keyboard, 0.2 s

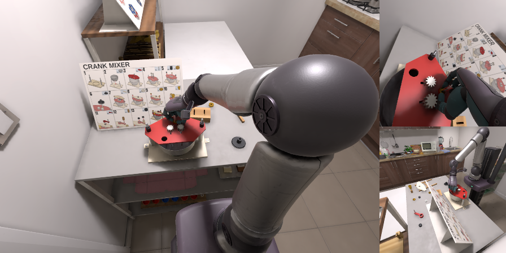R -57 522 435, 0 100 0, -92 0 40, 6, tips 19 32 106, 18 60 108, 6 45 62, -10 43 56, -22 42 51. Base. Camera 633, 0 78 62, 100 0 0

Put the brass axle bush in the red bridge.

> z5 thumb -1 -5 0 index 0 5 -1
